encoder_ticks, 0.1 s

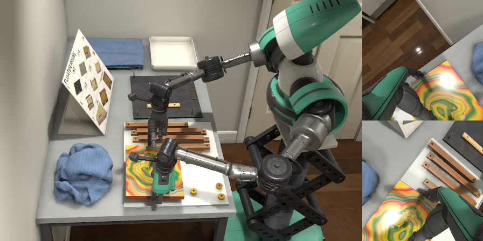R joints 73 6 -58 67 56 -98 143, 577 56 113, 7 68 -73, -2 -73 -68, 96, tips 15 -12 123, 24 106 124, 6 107 125, -10 40 66, -22 39 59. L joints 79 50 -71 77 84 -86 115, 584 245 110, 2 -71 -70, -4 -70 71, 96, tips 15 12 123, 24 -103 125, 6 -105 126, -10 -40 67, -21 -39 59. Torso joints 235. Base. Camera 722 1354 1300, -14 -76 -63, -99 13 7
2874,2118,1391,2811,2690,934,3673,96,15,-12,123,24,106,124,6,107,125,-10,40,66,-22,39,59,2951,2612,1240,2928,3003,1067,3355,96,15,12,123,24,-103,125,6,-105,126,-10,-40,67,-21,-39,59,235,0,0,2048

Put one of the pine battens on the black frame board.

2870,2113,1392,2809,2689,944,3673,89,15,-12,123,24,102,125,6,98,126,-10,40,65,-21,40,59,2944,2614,1242,2930,3008,1076,3351,86,15,12,123,23,-93,127,6,-103,126,-10,-40,67,-21,-39,60,235,0,0,2048
